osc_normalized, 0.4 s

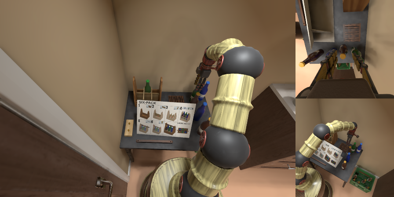R 628 -304 1065, 0 1 -100, 98 -20 0, 56. Base. Camera 52 174 1764, 60 -11 -80, -18 -98 0

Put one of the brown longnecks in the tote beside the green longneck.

[-0.092, -0.159, -0.196, 0.000, 0.000, 0.000, 0.16, 0.000, 0.000, 0.000]
